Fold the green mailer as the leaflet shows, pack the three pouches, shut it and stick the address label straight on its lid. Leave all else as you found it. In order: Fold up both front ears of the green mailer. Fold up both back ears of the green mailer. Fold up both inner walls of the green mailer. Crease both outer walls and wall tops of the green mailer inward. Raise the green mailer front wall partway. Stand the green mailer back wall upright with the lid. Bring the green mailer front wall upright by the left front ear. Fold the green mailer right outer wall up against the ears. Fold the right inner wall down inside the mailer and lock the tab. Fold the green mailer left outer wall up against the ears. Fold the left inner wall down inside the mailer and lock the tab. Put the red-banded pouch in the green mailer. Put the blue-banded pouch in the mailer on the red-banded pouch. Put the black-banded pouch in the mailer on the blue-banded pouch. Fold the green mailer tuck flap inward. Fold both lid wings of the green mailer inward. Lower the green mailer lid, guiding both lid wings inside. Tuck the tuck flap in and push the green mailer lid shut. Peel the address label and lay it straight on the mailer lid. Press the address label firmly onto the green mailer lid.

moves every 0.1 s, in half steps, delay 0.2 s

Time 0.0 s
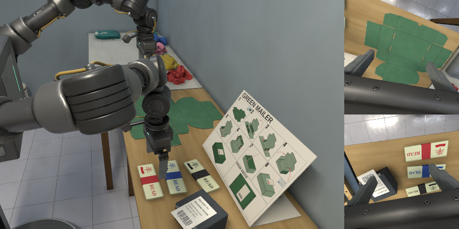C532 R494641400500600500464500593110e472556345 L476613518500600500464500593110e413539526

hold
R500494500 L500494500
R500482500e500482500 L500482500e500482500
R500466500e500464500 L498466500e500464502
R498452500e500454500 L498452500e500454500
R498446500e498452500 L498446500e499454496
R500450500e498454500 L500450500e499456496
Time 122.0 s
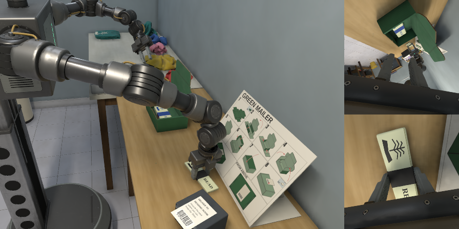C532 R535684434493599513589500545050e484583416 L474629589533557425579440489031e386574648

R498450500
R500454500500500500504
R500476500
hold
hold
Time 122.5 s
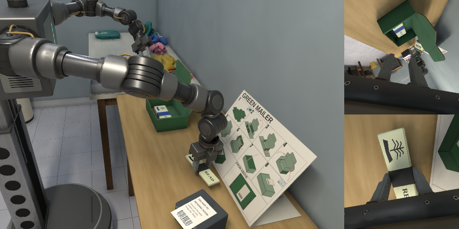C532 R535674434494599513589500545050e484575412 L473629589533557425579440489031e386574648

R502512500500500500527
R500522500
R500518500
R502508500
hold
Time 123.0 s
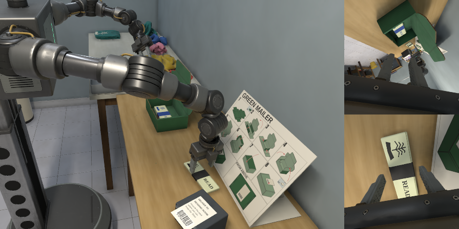C532 R535676434494599512589500545077e484577414 L474629589533557425579440489031e386574648

hold
hold
R500516496
R501532494500502500500
R500538496
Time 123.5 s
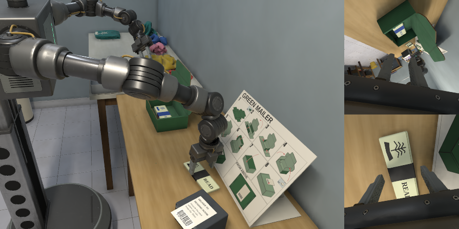C532 R535678434494599512589500545077e484578414 L474629589533557425579440489031e386574648

R500534500500500500497
R500520500500500500500
R500504500
R498504500500500500497
hold
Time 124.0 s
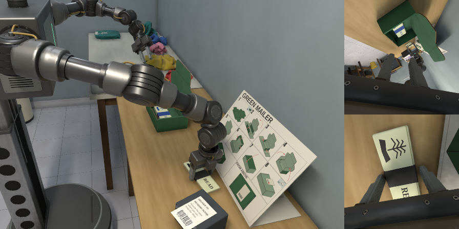C532 R535684434494599512590500544074e484584417 L473629589533557425579440489031e386574648

R502502500500500500497
hold
R500502500500500500497
hold
R500502500500500500497
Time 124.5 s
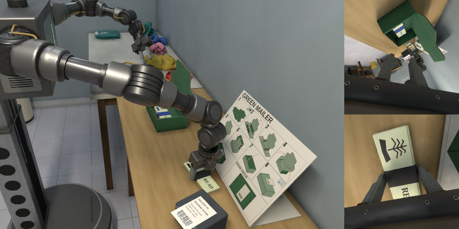C532 R535684434494599512590500544065e484584417 L473629589533557425579440489031e386574648

hold
R500502500500500500497
hold
R500502500502500500497
hold
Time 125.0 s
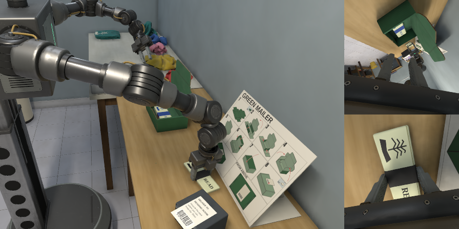C532 R535684434494599512590500544060e484584417 L474629589533557425579440489031e386574648

R500502500500500500497
hold
R500502500500500500497
hold
R500502500500500500497
R500500500
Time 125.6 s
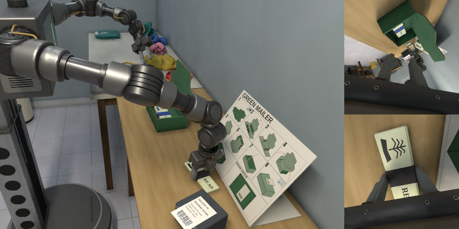C532 R535684434494599512590500544055e484584417 L474629589533557425579440489031e386574648

hold
R500496500500500500497
R500488500
R500478500
R500466500500500500497
R500458500
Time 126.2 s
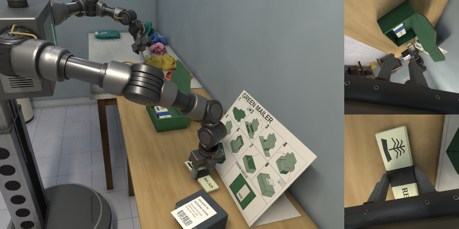C532 R535682434494599512590500544053e484582416 L474629589533557425579440489031e386574648

R500444500
R500434500
R500438500500500500497
R498454500
R498476500
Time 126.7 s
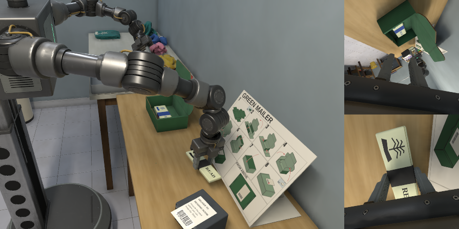C532 R536667434494599512590500544052e483570411 L474629589533557425579440489031e386574648

hold
hold
hold
hold
hold
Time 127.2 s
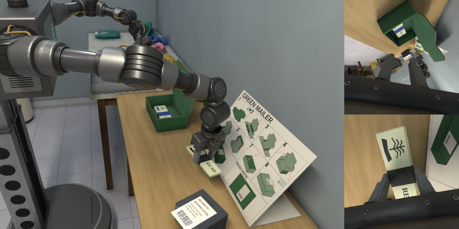C532 R535664434494599512590500544051e483568411 L474629589533557425579440489031e386574648

R493496515
R483492537500502500500
R472486560500504500500
R463482577502504500500
R454482586502504500500
R448484590500504500500
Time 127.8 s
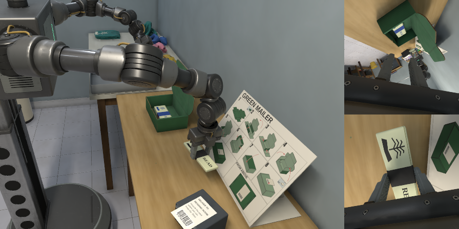C532 R531663443494599512590500543051e483565411 L474629589533557425579440489031e386574648

R444486589500504500500
R442486587500504500500
R440488587500504502500
R440492587500504502500
R444496589500504500500
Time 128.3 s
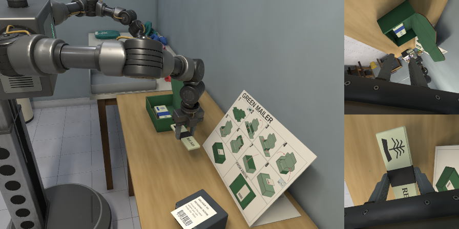C532 R516659467495599513592500539051e484563416 L474629589533557425579440489031e386574648

R451496596502504500500
R463496599502504500500
R472498602500504500500
R480500603500504500500
R486502605500504502500
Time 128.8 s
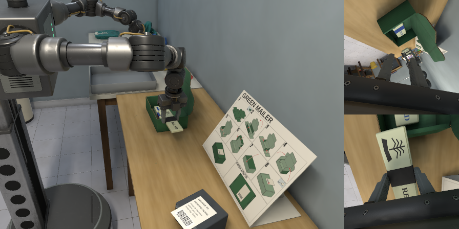C532 R503657493495599513594500535051e486564433 L474629589533557425579440489031e386574648

R488502605500504500500
R488502605502504500500
R490502604502504500500
R491510600
R491538573500502498500
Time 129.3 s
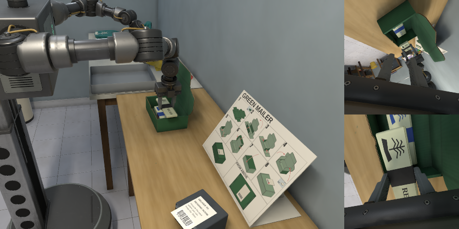C532 R500658521495599513595501532051e481568461 L474629589533557425579440489031e386574648

R494564544500502498500
R500570518
R502562502
R502548498
R500534498500500498525
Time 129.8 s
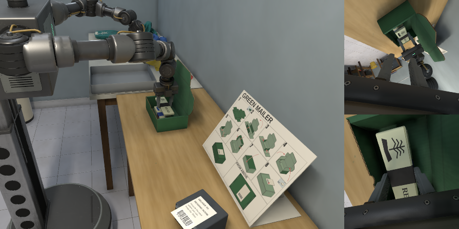C532 R498671536495599513595501530051e475579476 L474629589533557425579440489031e386574648

R498518500
hold
hold
hold
hold
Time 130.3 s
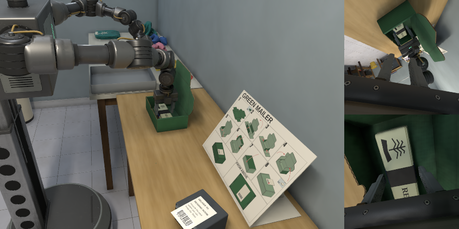C532 R498677536496599513595500530076e474582476 L474629589533557425579440489031e386574648

hold
hold
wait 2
R500482498500500500496 L515496491489498507500
R500460498500502500486 L532494483476496516500
R502436496500506500500 L553490471464494525500
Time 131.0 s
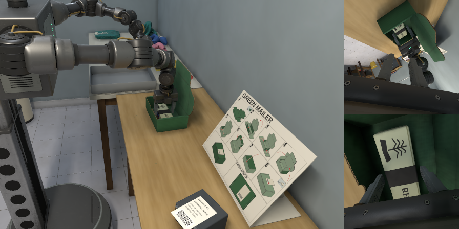C532 R498677535496599513595500530076e474581476 L474629589533556424579440490031e388574647

R505424492502516500493 L572488464453492532500
R508434479506538499500 L582482459444490537500
R511456467508558497496 L586482458442488539503
R514476459508566497500 L584482460444488539500
R514488459508568497496 L580484463449490535500
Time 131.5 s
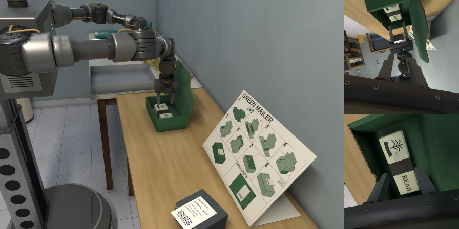C532 R499661532501599516599498510051e480572464 L491626580527530408593466516031e407587637

R514496461508570497500 L563486474457492528500
R514496461508570497496 L542490484470494519500
R512496459509568495500 L521496492485496509500
R512494459509568495496 L506498497
R512496457509570495500
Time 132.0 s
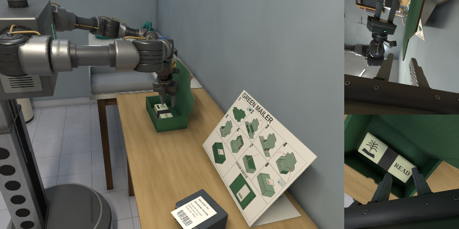C532 R503658522516597519585496448043e484575449 L508622573529501404596501529034e420599623

R514500457509570495497e504496478
R511512463508564497500e501498492
R511528467506554497500e500496502
R504550478504532498500e497514508
R501560492502512500500
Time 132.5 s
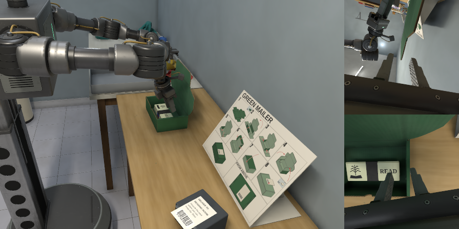C532 R507659511531594512539499408036e485575444 L508622573530500404596501530034e420599623

R500556498500502500500
R500546498500500500464
R500522500
hold
hold
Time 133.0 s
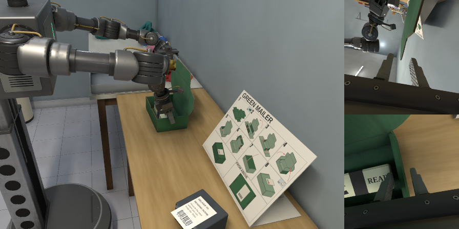C532 R507673509532594510529500404036e484583445 L508622573530500404596501530034e420599623

hold
R500500500
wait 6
L498498500
hold
L500498502
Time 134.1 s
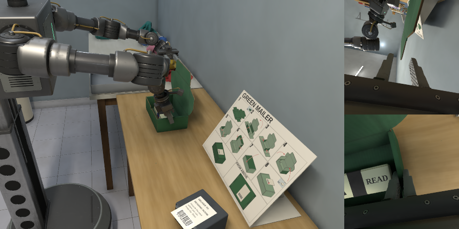C532 R507673509532594511530500404009e484583445 L508622573530500404596500530034e419599623

hold
hold
L503500486
L509500473
L514500459500500502500
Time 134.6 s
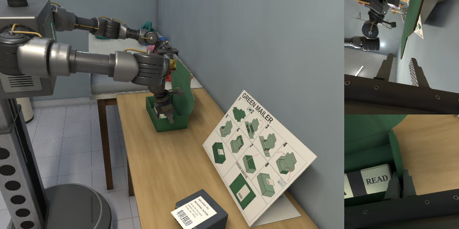C532 R507673509532594511530500405009e484583445 L508622573530500405595500530034e420599623

L516500453
L514500459
L511498469500498500465
L505498484
hold
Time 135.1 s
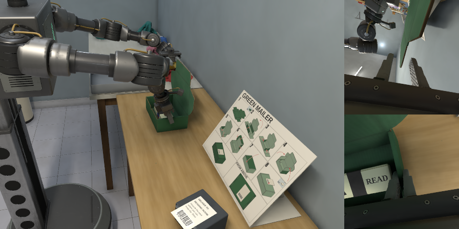C532 R507673509532594511530500405009e484583445 L512622562530500404596501530034e423601619

L500500500
hold
hold
hold
hold
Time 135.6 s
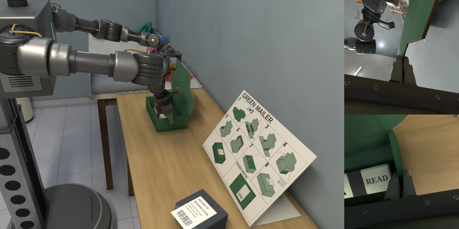C532 R507673509532594511530500405009e484583445 L512622561530500405595501530001e423601619

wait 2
L500500500500500498500
L496500498503500486500
L490502497509500471500
L484504495514500453500
L482506494519500442500
L480510494523500430500
L480514494525500422500
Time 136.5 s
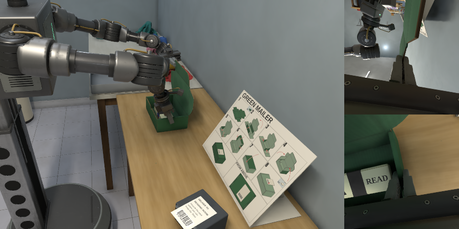C532 R507673509532594510529500404009e484583445 L510622560530500405592475529001e420602622

L480518494528498416500
L482522496528498410500
L486526497529498408500
L492528497530498410500
L496530500530498410500
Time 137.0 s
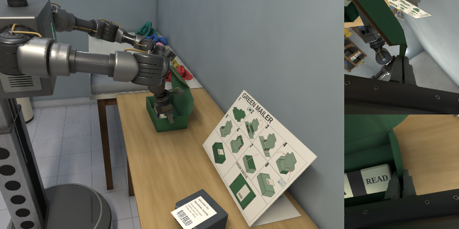C532 R507673509532594510529500404009e484583445 L504626558530499404548414516002e415603625

L500530500528498410500
L504528502528498414500
L508526503528498418500
L512522503525498426500
L512518503520498436500
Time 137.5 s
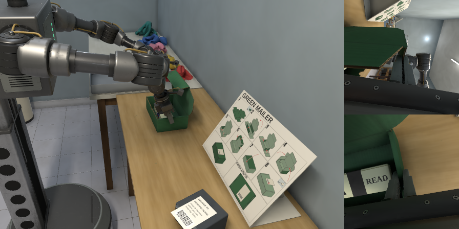C532 R507673509532594510529500404009e484583445 L504634558529500404469405491001e417604623

L512512503517498447500
L510508503512498461500
L506504503506498478500
L500500500502498496500
L496494500494498520500
